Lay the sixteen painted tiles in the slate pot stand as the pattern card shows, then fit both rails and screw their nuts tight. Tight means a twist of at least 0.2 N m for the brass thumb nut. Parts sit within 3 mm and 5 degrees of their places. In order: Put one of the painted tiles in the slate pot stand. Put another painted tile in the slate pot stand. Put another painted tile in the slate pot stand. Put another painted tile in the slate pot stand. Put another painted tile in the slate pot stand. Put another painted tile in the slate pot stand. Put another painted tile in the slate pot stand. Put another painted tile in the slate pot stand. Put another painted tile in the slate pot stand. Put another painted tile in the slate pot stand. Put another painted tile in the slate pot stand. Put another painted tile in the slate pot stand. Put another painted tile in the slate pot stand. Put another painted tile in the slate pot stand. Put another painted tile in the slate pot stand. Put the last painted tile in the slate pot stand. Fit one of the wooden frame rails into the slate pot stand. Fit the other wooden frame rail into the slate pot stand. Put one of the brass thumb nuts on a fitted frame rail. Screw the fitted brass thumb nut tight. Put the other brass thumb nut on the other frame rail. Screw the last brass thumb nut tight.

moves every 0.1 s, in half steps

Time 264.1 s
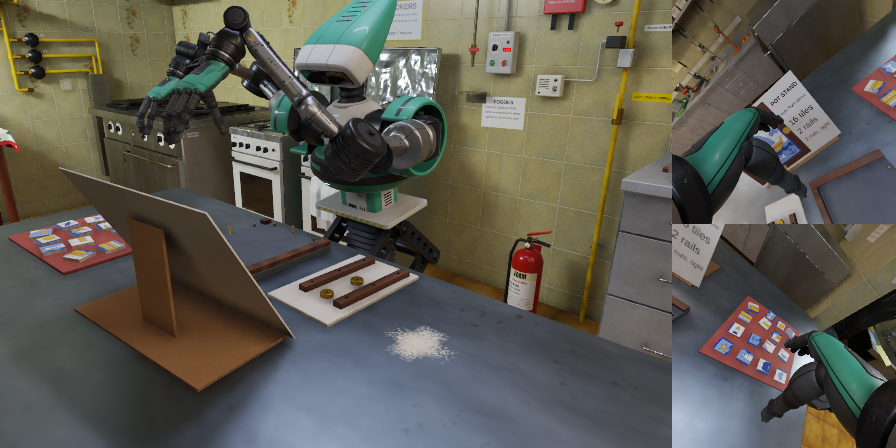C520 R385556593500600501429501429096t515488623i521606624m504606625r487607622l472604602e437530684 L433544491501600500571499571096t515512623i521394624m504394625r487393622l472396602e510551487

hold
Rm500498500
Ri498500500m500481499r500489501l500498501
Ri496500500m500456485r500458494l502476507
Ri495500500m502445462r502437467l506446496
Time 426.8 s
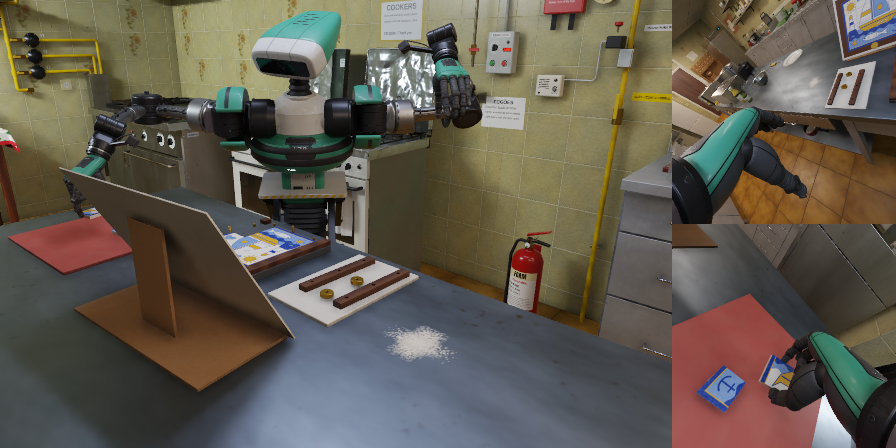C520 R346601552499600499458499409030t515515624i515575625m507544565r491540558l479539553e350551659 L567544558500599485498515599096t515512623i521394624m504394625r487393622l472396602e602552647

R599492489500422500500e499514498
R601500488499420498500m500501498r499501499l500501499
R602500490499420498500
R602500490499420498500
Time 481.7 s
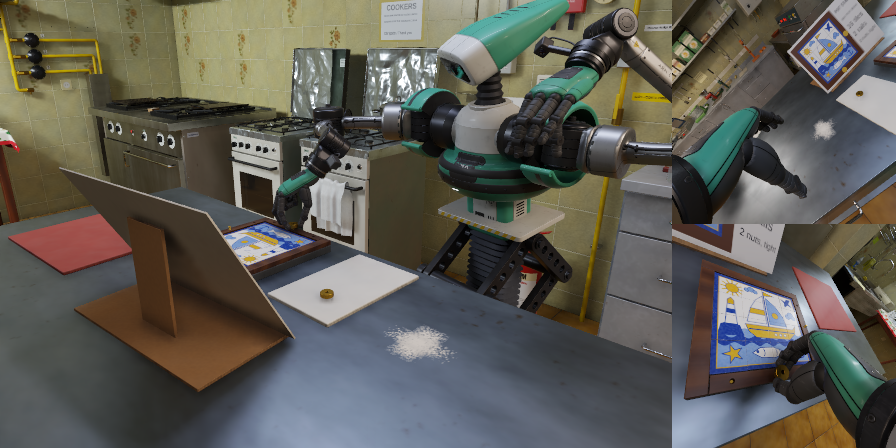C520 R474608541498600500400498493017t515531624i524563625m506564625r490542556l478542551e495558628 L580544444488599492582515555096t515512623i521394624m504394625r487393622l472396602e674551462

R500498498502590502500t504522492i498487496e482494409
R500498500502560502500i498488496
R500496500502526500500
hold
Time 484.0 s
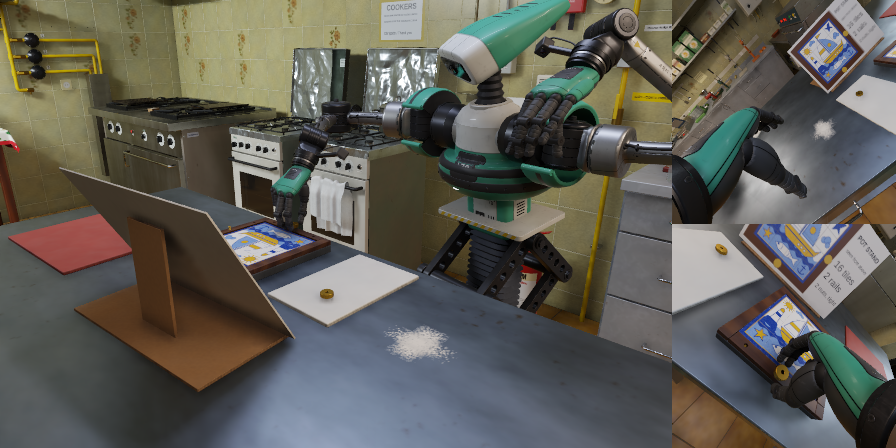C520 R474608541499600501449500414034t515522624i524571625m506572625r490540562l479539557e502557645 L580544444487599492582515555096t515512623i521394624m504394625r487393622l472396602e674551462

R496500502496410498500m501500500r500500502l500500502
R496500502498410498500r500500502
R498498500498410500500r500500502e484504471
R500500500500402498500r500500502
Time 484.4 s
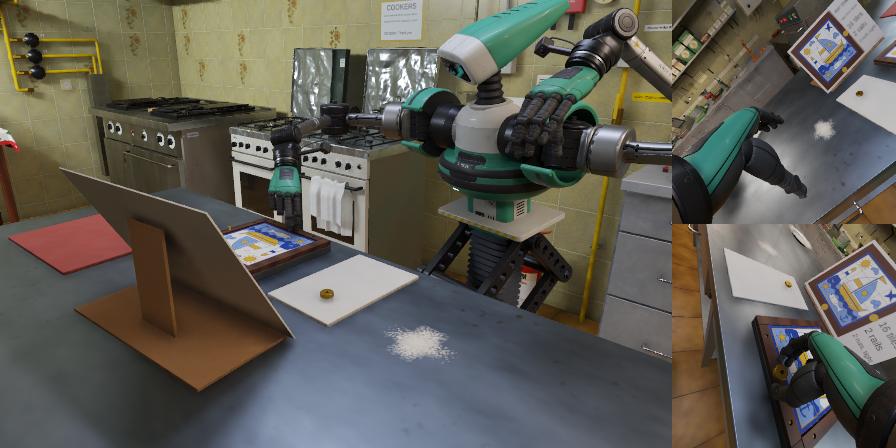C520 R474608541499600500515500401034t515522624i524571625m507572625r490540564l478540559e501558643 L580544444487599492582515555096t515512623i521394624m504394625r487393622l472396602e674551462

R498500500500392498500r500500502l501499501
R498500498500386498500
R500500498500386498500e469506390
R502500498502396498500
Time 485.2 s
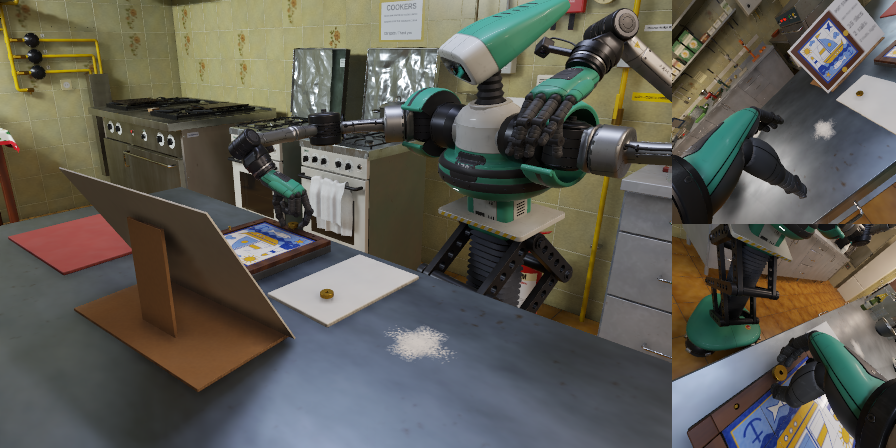C520 R473607541502600500597498475034t515522624i524571625m507572625r490540566l479539560e493561612 L580544443488599492582515555096t515512623i521394624m504394625r487393622l472396602e674551462

hold
hold
hold
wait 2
R500502500
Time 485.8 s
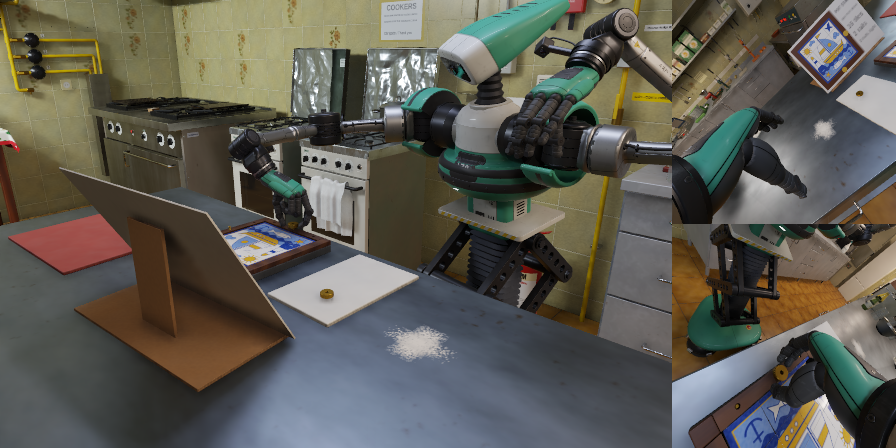C520 R473607541502600501597498475034t515522624i524571625m507572625r490540566l479539560e493560612 L580544443487599492582515555096t515512623i521394624m504394625r487393622l472396602e674551462

hold
R502502500
hold
hold
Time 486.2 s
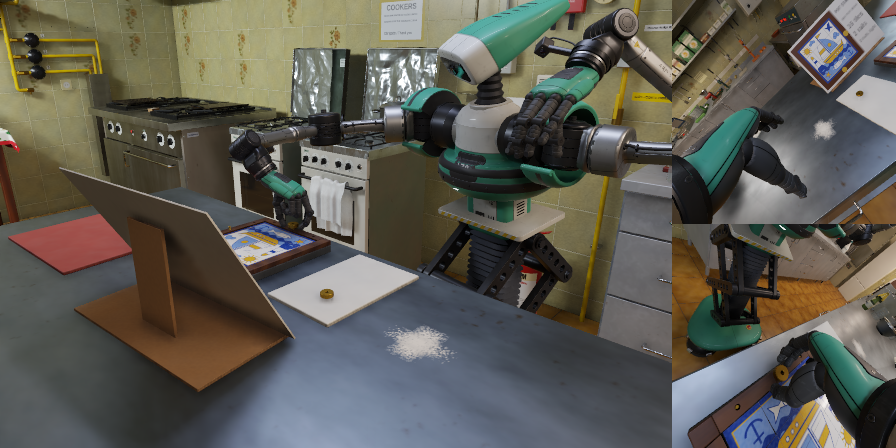C520 R474608541502600501597498475034t515522624i524571625m507572625r490540566l479539560e493561612 L580544443487599492582515555096t515512623i521394624m504394625r487393622l472396602e674551462

R500500500500502498500t500501500i499498500m500498500
R500500500500508498500t500507500i499495500m500493500
R502500500500516498500t500510500m500495500
R502498502500526500500t500504500i500495500m500495500e500494530
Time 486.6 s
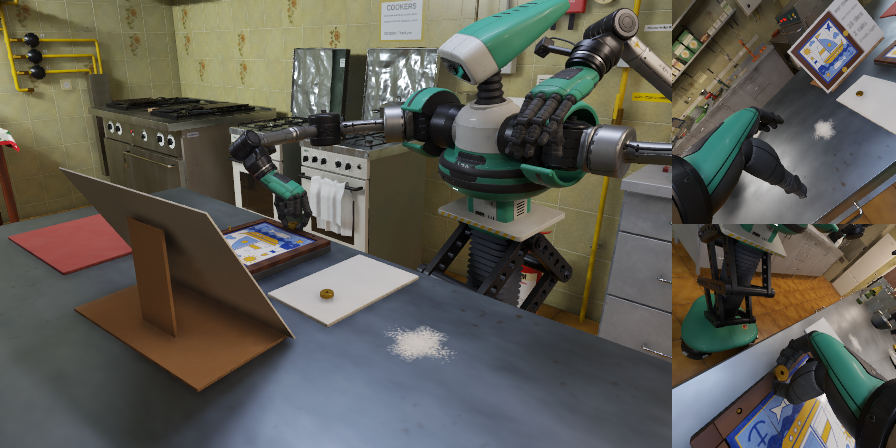C520 R474608541503600501595497469025t515527624i523567625m507567625r490540566l479539560e493561613 L580544443487599492582515555096t515512623i521394624m504394625r487393622l472396602e674551462

R502498502500548500500i500495500m500495500
R502500502500572500500t501500500i501500500m500499500
R502500502500592500500t502516496i499494498m499494497r500500499l500501498
R502498502500606500500t504530489i498488496m499488494r500500497l500500497e531488606
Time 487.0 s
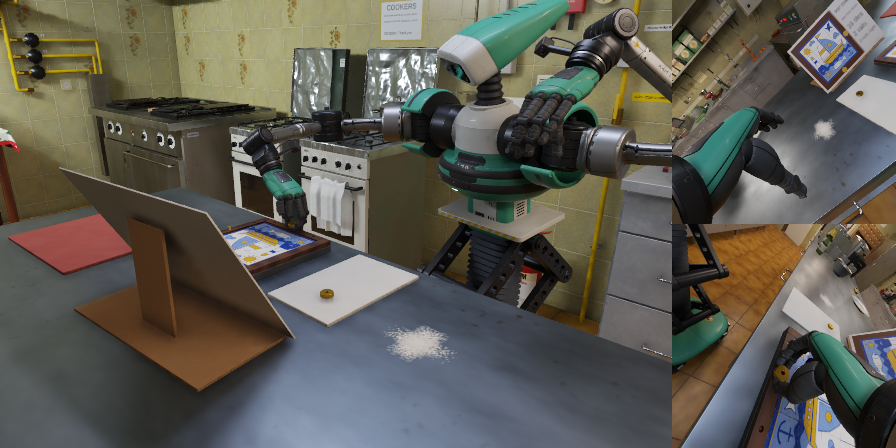C520 R474609541502600501561499421019t514530624i523563625m506565625r490540565l479539559e495561628 L580544443487599492582515555096t515512623i521394624m504394625r487393622l472396602e674552462

R504498502498608502500t505538482i497483493m499482491l501500497
R504498500498604502500t505534484r500500497l501500497
R504498498498598500500t505533485i498483494m499481491r500500497
R504496496498592500500t506532486i498484494l500500498
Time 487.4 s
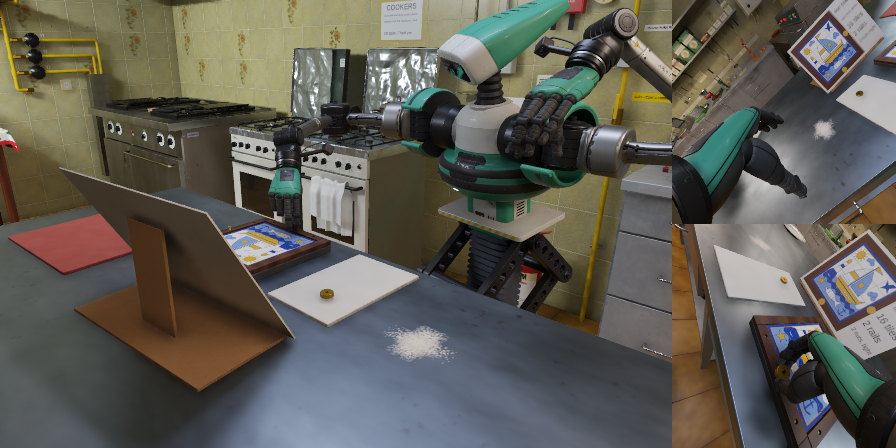C520 R474609541501600500490500400017t513532623i524562624m506565625r490540561l479539556e501558644 L580544443487599492582515555096t515512623i521394624m504394625r487393622l472396602e674552462

R502496496498588500500t506530487i498485495m499482492r500500497l500500498
R502498496500586502500t507527489i498488496m499485494l500500498
R502498498500586502500t506524491i498490497m499487495r500501497l500501498
R502498496500594502500t506521493i498491497l500501498
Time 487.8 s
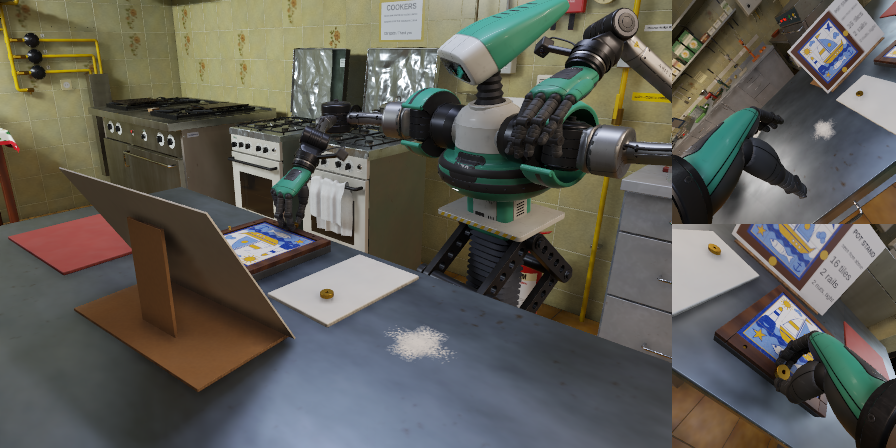C520 R474609541500600499432499427017t513532624i524563625m505565625r490540558l479540553e502557645 L580544443488599492582515555096t515512623i521394624m504394625r487393622l472396602e674552462

R502498496502606500500t505519494m500487495r500501498
R500498496502614500500t505518494r500501498l500501499e462494409
R498498496502616502500t504517494m500488495l500501499
R500496496502608502500r499501499
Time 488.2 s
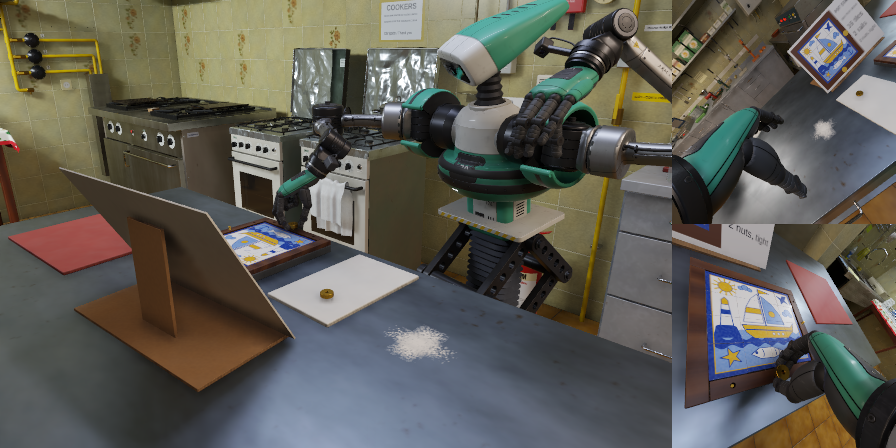C520 R474608540498600500400498501017t515531624i524563625m506564625r490541556l478541551e495557629 L580544443488599492582515555096t515512623i521394624m504394625r487393622l472396602e674552462

R500496498502594502500t503519494r499502499l500501499
R500498500502564502500t503521493i498489497m500487495e492500435
R502496500502528502500t504523491i498488496m500487494
hold
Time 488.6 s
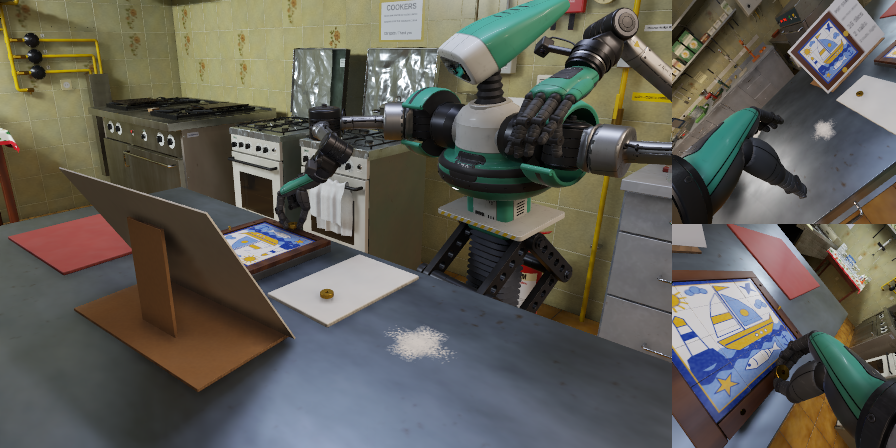C520 R474608540497600501407497537017t515532624i524563625m506564625r490543556l478542551e493557616 L580544443487599492582515555096t515512623i521394624m504394625r487393622l472396602e674551462

Rt504522492
Rt503520493i498489496m500488495
Rt501510497i499495498m500494498
R502498500500498500500t499500500i500501500m500500501
R502498500500490500500t500499500m500501500
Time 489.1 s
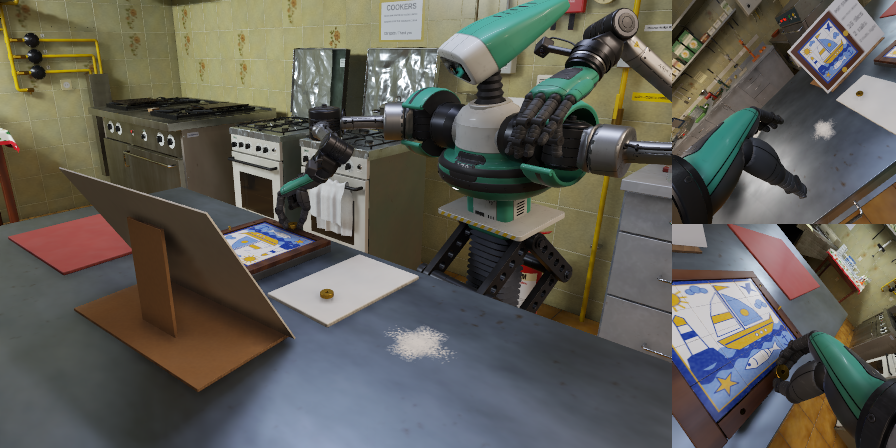C520 R474608540497600501407497536020t515530624i524565625m505566626r490543556l478542551e493557616 L580544443488599492582515555096t515512623i521394624m504394625r487393622l472396602e674551462

R500498500500480500500t500498500i500501500m500501499
R500498502500460500500t500498500i500501500m500501499
R502498502500438500500t500497500i500503500m500503500
R502500502500416500500t500494500i500506500m500506500r500499502l500499501
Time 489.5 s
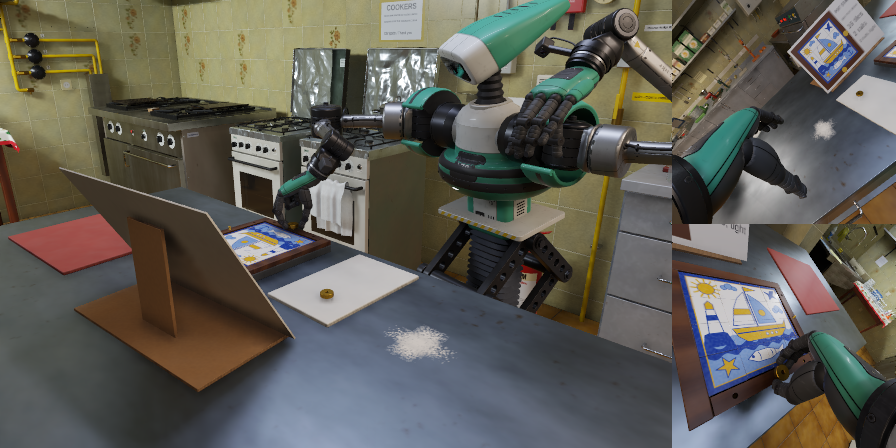C520 R474608540497600501400497500025t515528624i524567625m505568625r490543556l478542551e494557624 L580544443487599492582515555096t515512623i521394624m504394625r487393622l472396602e674551462

R500500502500398498500i500505500m501505500r500498506l501498505e527496600
R500500504498390498500t500496500m501502500r500499504l500498504
R500498504498390500500r501498504l501498506
R500498502498396500500r500499505
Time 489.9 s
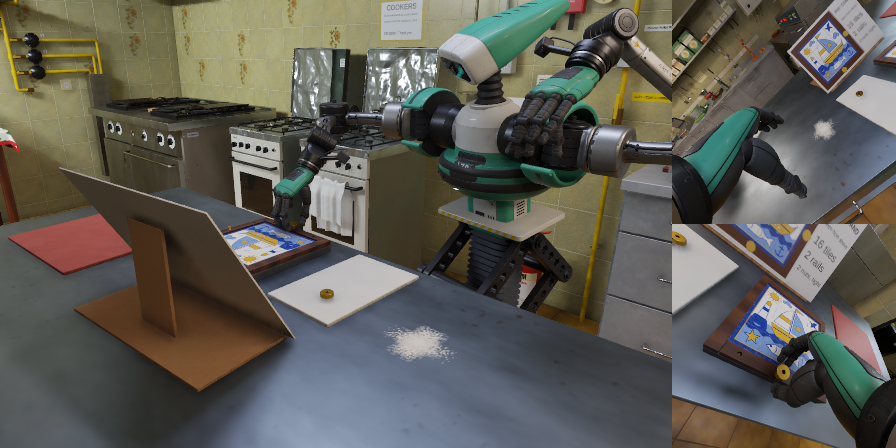C520 R474608541499600501430500428034t515523624i524571625m506572625r490541561l478539556e500557642 L580544444487599492582515555096t515512623i521394624m504394625r487393622l472396602e674551462

R498498502498404500500r500499505l501500504
R498500502496410500500l501500502
R496500502496412498500l500500501e498500498
R496498500498412498500r500500501
